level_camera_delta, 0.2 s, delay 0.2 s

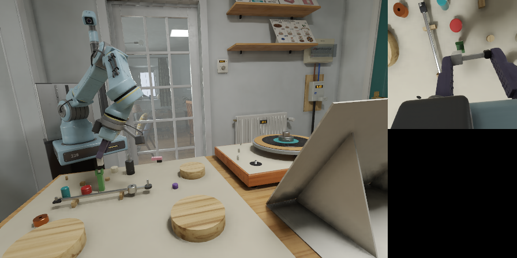R -285 157 503, -46 88 -10, -22 0 98, 48. Base. Camera 287, -1 19 98, 100 5 0

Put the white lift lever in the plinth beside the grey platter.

R500500500500500500490 B556597500
